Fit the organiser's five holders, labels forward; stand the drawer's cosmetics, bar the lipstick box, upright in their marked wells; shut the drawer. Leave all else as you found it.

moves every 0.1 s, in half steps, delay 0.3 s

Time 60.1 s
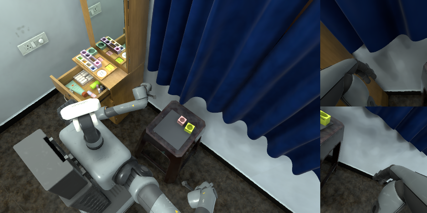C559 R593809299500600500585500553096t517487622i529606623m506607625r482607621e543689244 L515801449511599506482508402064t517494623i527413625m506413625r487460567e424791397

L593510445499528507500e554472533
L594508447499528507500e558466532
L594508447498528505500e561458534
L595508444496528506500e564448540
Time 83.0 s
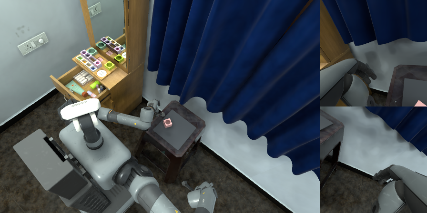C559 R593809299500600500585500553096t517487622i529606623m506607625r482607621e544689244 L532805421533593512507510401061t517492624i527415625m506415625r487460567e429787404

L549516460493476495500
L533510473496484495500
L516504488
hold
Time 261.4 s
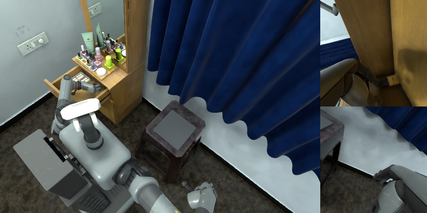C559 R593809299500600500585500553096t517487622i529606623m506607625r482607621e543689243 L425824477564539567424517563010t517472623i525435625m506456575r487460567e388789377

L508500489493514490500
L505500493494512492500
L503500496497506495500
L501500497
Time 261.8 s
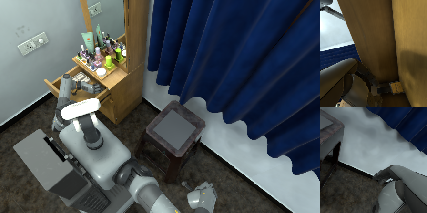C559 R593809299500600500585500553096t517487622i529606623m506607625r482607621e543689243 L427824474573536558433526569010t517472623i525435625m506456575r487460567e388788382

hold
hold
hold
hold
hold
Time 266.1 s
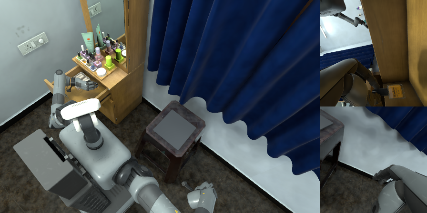C559 R593809299500600500585500553096t517487622i529606623m506607625r482607621e543689243 L418815474576536554436530570000t516467624i524444625m506455564r486457556e384785384

L468428502500498500500
L466422503502496499500e472480498
L466422508502494499500t503491497
L461430517500486500500
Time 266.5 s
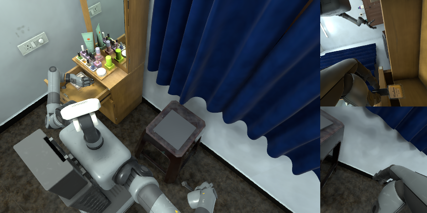C559 R593809299500600500585500553096t517487622i529606623m506607625r482607621e543689243 L412804474575536555435530570001t516467624i524444625m506455564r486457556e380783383

L460440528499476498500
L460448535499468498500
L459454538499464498500
L459456538499462498500
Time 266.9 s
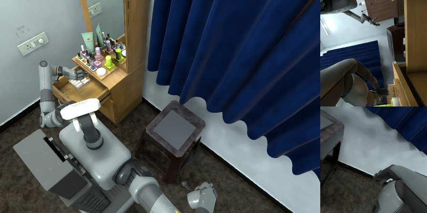C559 R593809299500600500585500553096t517487622i529606623m506607625r482607621e543689243 L402786478570536562429529564000t516466623i524444625m506455564r486457556e374779382

L462458541500462500500
L468464545500464500500e493496495
L478474551499466498500
L494492556499468498500
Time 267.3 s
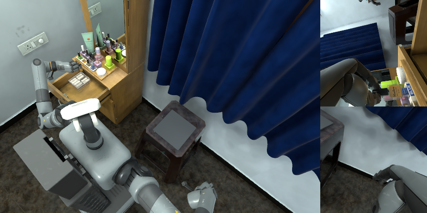C559 R593809299500600500585500553096t517487622i529606623m506607625r482607621e543689243 L394777485554536576416531546000t516466623i524444625m506455564r486457556e373779380

L510508562500472500500
L517518563500476500500
L517522561500478500500
L513530545500484500500
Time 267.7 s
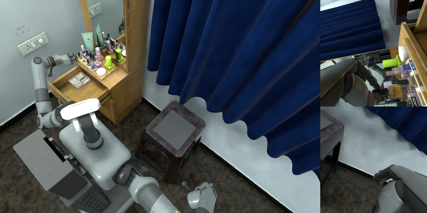C559 R593809299500600500585500553096t517487622i529606623m506607625r482607621e543689243 L389772499531537588407531520000t516466623i524444625m506455564r486457556e374779382

L511536526500490500500
L508536512
L505530506
L504516503
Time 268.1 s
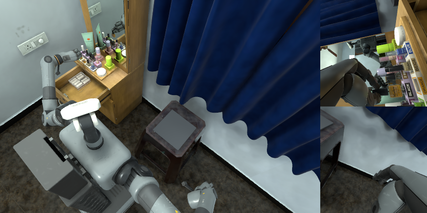C559 R593809299500600500585500553096t517487622i529606623m506607625r482607621e543689243 L391776509520537591405531508000t516466623i524444625m506455564r486457556e377780386

L502506499
hold
hold
L504502500
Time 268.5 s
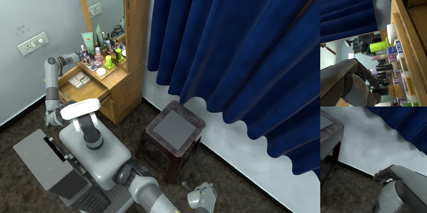C559 R593809299500600500585500553096t517487622i529606623m506607625r482607621e543689243 L392782511518537591405531506000t516466623i524444625m506455564r486457556e380782386

L508502498503502496500
L508502498505504496500
L508504498503504496500
L506506499
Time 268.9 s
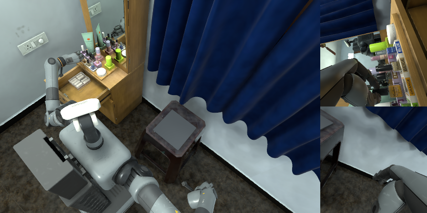C559 R593809299500600500585500553096t517487622i529606623m506607625r482607621e543689243 L392782511518537591405531506000t516466623i524444625m506455564r486457556e380782386

L503510501
L500512500502500499500
L500512500
hold
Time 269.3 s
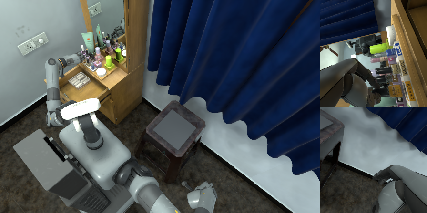C559 R593809299500600500585500553096t517487622i529606623m506607625r482607621e543689243 L394783511521534591406533509000t516466623i524444625m506455564r486457556e381783386

hold
hold
L500504500
L500508500
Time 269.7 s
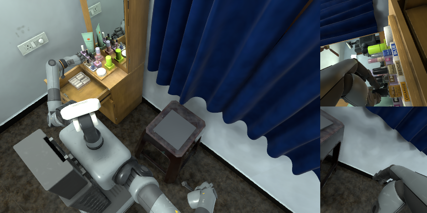C559 R593809299500600500585500553096t517487622i529606623m506607625r482607621e543689243 L394785511521533592406534510000t516466623i524444625m506455564r486457556e382784386

L500510500
L500508500
L500506500
hold
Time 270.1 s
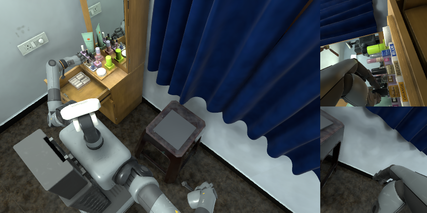C559 R593809299500600500585500553096t517487622i529606623m506607625r482607621e543689243 L394787511521534592406534509000t516466623i524444625m506455564r486457556e383784386

hold
Lt501496499i499504499
Lt501500500i500501500
Lt500501500i500499500
Lt500502500i500499500
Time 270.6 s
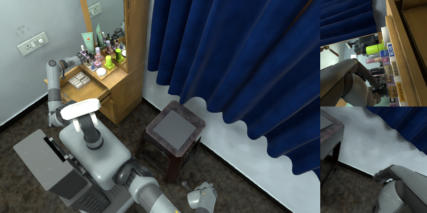C559 R593809299500600500585500553096t517487622i529606623m506607625r482607621e543689243 L394787511521533592406534510000t516466623i524444625m506455564r486457556e383784386

Lt500502500i500498500
L500500500t500503500i500497500
hold
Li500497500m500500501r500500501
Lt500499500i500497500m500501505r500501505
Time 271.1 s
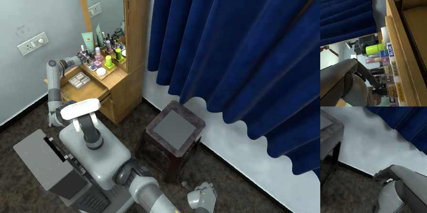C559 R593809299500600500585500553096t517487622i529606623m506607625r482607621e543689243 L394788511521534592406534510004t516469623i524442625m506455564r486457556e383784386

Lt501499500m500500506r500503506
L496492493m500500506r500502506
L492480479m500500504r500501504
L484478459500502500500m500501503
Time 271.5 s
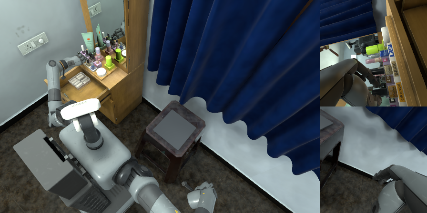C559 R593809299500600500585500553096t517487622i529606623m506607625r482607621e543689243 L394788511521534592406534509007t516470623i525438625m506456568r487458560e383784386

L477486435497504499500m500501503r500500502e479500448
L470500417497508499500m500500503r500500502
L469518406497510499500r500500502
L470530403496512497500
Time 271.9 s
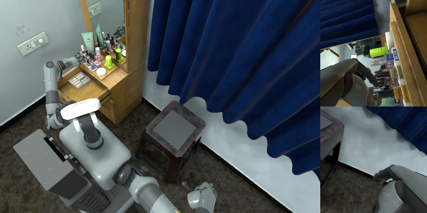C559 R593809299500600500585500553096t517487622i529606623m506607625r482607621e543689243 L391784502523534591407534510007t517470623i525437625m506456572r487459564e380784379

L472534402496512497500m500500501r500500501
L471534401496512497500
L470532399494512496500
L473530400495512498500e498488436
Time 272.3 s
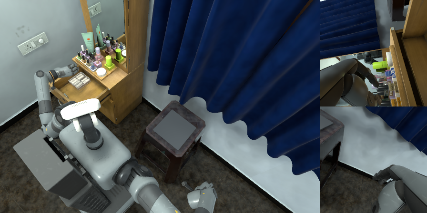C559 R593809299500600500585500553096t517487622i529606623m506607625r482607621e543689243 L385789481530536588408535516007t517470623i525437625m506456574r487459566e379785363

L475530399496512497500e499486438
L475530399496514495500
L475530399494514496500
L476534401494514496500
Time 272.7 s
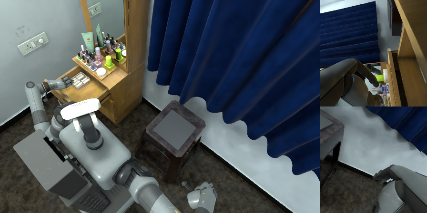C559 R593809299500600500585500553096t517487622i529606623m506607625r482607621e543689243 L380795461536539585410537522007t517470623i525437625m506456575r487459566e380784352

L479540403494516496500e490474456
L487552415494518496500e481470465
L500570433494518496500e479474484
L513576454494516496500e481482498
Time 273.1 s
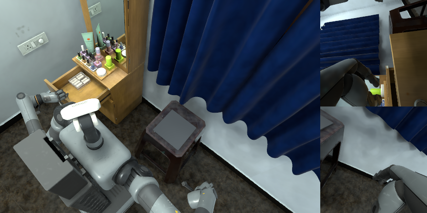C559 R593809299500600500585500553096t517487622i529606623m506607625r482607621e543689243 L375803437547541578414541530007t517470623i525437625m506456575r487459566e380779338

R501500502 L517566471495510498500e493496504
L514544484497506499500
L508520494
L502504499
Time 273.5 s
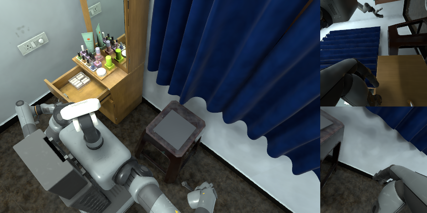C559 R593809299500600500585500553096t517487622i529606623m506607625r482607621e543689243 L376817425555543572418544537007t517470623i525437625m506456575r487459566e377776336

hold
hold
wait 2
L498498501
hold
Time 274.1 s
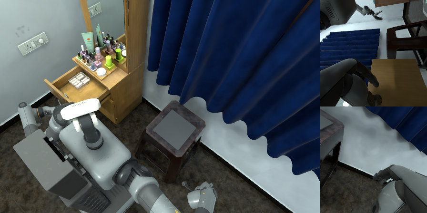C559 R593809299500600500585500553096t517487622i529606623m506607625r482607621e544689243 L378821424557543570419545538007t517470623i525437625m506456575r487459566e377776336

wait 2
L505500506t500496500i499507499
L511500513
L512500514t500496500
L512500514t500496500i500505500
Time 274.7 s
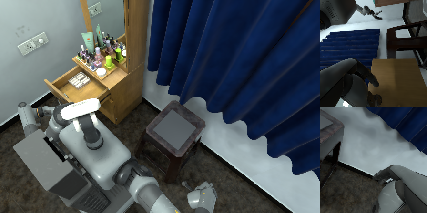C559 R593809299500600500585500553096t517487622i529606623m506607625r482607621e543689243 L378820424557543570419545538007t517470623i525437625m506456575r487459566e377776337

L512500514
L512500514t500496500i500504500
L512500514t500496500i500504500
L515500522t500496500
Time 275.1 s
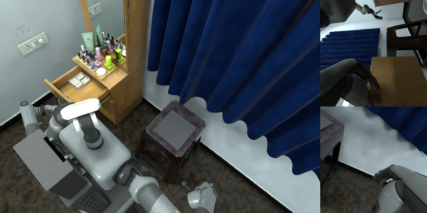C559 R593809299500600500585500553096t517487622i529606623m506607625r482607621e543689243 L380820427557543570419545538000t517465623i524444625m506456575r487459566e378777338

R500500500 L523502533t500496500
R500500500 L532502542t501496499i500504499
L538502550t501495498m500500498r500500498
R500500500 L543502555t501489496i499510496m500500497r500500497
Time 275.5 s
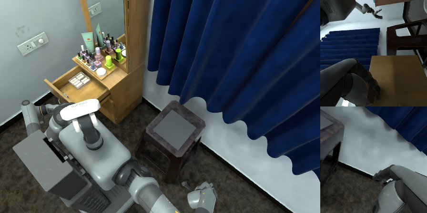C559 R593809299500600500585500553096t517487622i529606623m506607625r482607621e544689244 L382820429557543570419545538000t517462624i524450625m506456575r487459566e378778339

L548502561t504470486i498527484
L550502565t507457474i497540469m500500497r500500497e503514534
L554500565t508456472i497541467m500500497r500500497
L554496565t509458473i497539469m500500497
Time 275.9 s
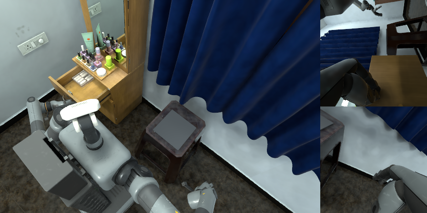C559 R593809298500600500585500553096t517487622i529606623m506607625r482607621e543689244 L389821438557543570419545538000t517461623i524451624m506456573r487459564e380781343

R503502501 L555496562t511469479i499524479m500500497r500500497
L555496562t511473482i499521482m500500497
L555496562m500500497r500499497
L557496561i499521481m500500497
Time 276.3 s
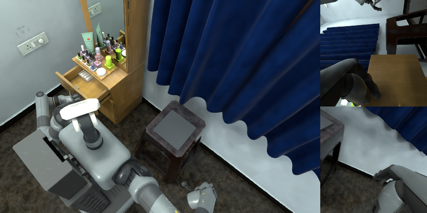C559 R593809298500600500585500553096t517487622i529606623m506607625r482607621e543689243 L398821450556544570419545537000t512446617i522468616m506455569r487459561e381784351

L556498559t510475484m500500497r500499498
L556498559t508483490i499516486m500500497r500499498
L551498553t506490495i499509493m500500497r500499498
L546498549t505497499i500502498m500500497r500499498e507506537
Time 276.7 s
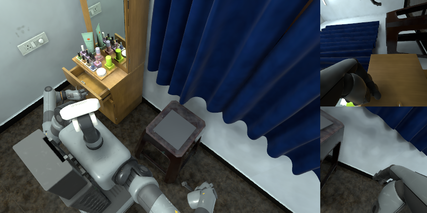C559 R593809298500600500585500553096t517487622i529606623m506607625r482607621e543689244 L407821461557543570419545538000t513443614i522468616m506453568r487458558e383787359

L539498539t503504503i500496503r500499498
R501500502 L534498532t502511506i501491505m500500497r500499498
L525500528t501517508i501485506r500499498
L520500523t501516509m500502499r500500501
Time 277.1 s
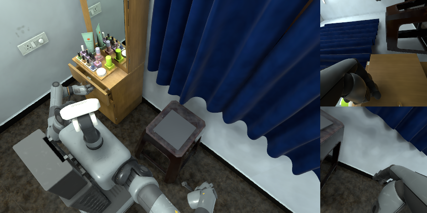C559 R593809298500600500585500553096t517487622i529606623m506607625r482607621e543689243 L415821471557543570419545538000t513443614i522466617m506452566r486457556e385788366

L520500522m500503501r500501504
L518502522i501488504m500503503r500501505
L516502523t500516508i501488504m500503503r500502504
L515504522m500502503r500501503
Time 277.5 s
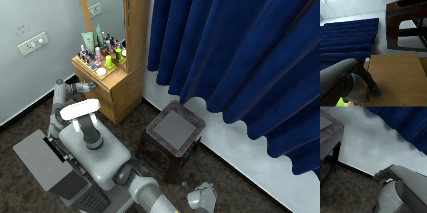C559 R593809298500600500585500553096t517487622i529606623m506607625r482607621e543689243 L418821474557543570419545538000t513445615i523462618m506452564r486457554e386789369

Li501489503m500502503
Lt499517507
Lm500502503r500500501
L511504519t498517507
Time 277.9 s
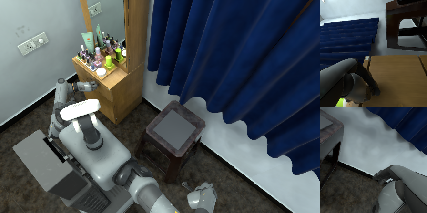C559 R593809298500600501585500553096t517487622i529606623m506607625r482607621e543689244 L420821476557543570419544539000t513444617i523459618m506454565r487459560e386789371

L511504517t496517507i500492504m500500502
L503504505t497525508i501484507r500500502
L490504494t495537508i503466509m500502506r500501504
L478502477t493545504i504457505m500501505r500501505
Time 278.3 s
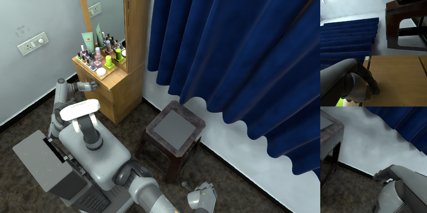C559 R593809298500600501585500553096t517487622i529606623m506607625r482607621e543689244 L420820476557543570419544539000t513444618i523458617m506454566r487459561e386789370

L465498461t501533500i503468501m500501507r500501504
L459492453t504518499
R501500502 L462488454t506507499i500496500m500501503
L463486456t504502499m500501501
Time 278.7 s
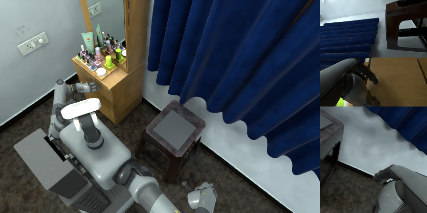C559 R593809298500600500585500553096t517487622i529606623m506607625r482607621e543689243 L416821472557543570419544538034t507486625i527418625m506455572r487460566e385788366

L464482458t503500499i500501500e481486462
L466480459i500501500e481484462
L469478460t502499500i500501500
R499500498 L474482466
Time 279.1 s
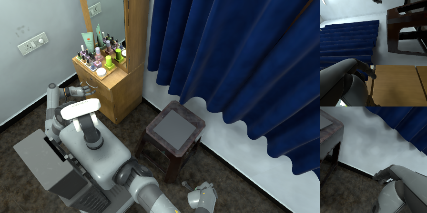C559 R593809299500600500585500553096t517487622i529606623m506607625r482607621e543689243 L407818462556543570419544538042t514493624i527414624m506456575r487460567e382786357

L478486473
L488494484t501500500
hold
L500500500t501499500i500501501
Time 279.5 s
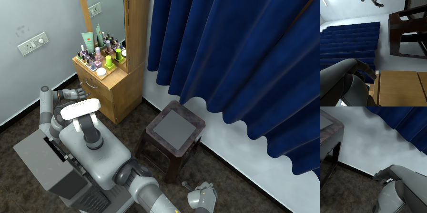C559 R593809299500600500585500553096t517487622i529606623m506607625r482607621e543689244 L401813454556543571419545538040t515492624i527415624m506456575r487460567e380783350

L501500502
Li500501500
hold
hold
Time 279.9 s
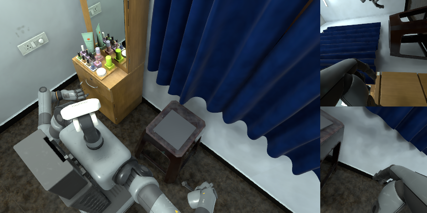C559 R593809299500600500585500553096t517487622i529606623m506607625r482607621e543689244 L401813453557543570419545538040t516492624i527415625m506456575r487460567e380783350

hold
hold
hold
hold
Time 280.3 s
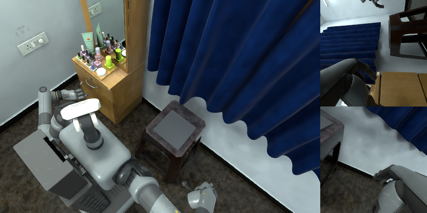C559 R593809299500600500585500553096t517487622i529606623m506607625r482607621e543689244 L401813453557543570419545538039t516491624i527416625m506456575r487460567e380783350

done
